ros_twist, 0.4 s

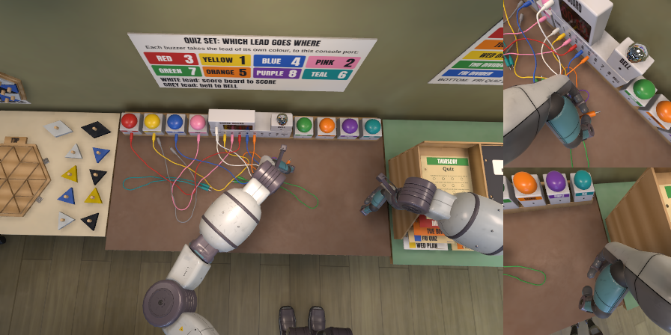R 646 -67 149, -41 47 -78, 56 -54 -63, 10, tips 24 37 133, 26 80 135, 9 54 92. L 798 202 108, 10 -71 -70, -39 -67 63, 0, tips 25 -45 133, 27 -70 135, 9 -56 79. Base. Camera 544 338 1236, 22 0 -98, 2 -100 1

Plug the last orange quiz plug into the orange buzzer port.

right_twist: {linear: {x: 0.000, y: 0.000, z: 0.000}, angular: {x: 0.00, y: 0.00, z: 0.00}}
right_gripper: {position: 0.010}
right_thumb: {thumb_x: 0.000, thumb_y: 0.000, thumb_z: 0.000}
right_index: {index_x: 0.000, index_y: 0.000, index_z: 0.000}
right_middle: {middle_x: 0.000, middle_y: 0.000, middle_z: 0.000}
left_twist: {linear: {x: 0.053, y: 0.015, z: -0.033}, angular: {x: -0.17, y: 0.06, z: 0.54}}
left_gripper: {position: 0.000}
left_thumb: {thumb_x: 0.000, thumb_y: 0.007, thumb_z: 0.005}
left_index: {index_x: -0.001, index_y: -0.005, index_z: 0.005}
left_middle: {middle_x: 0.000, middle_y: 0.000, middle_z: 0.000}
cmd_vel: {linear: {x: 0.000, y: 0.000}, angular: {z: 0.000}}
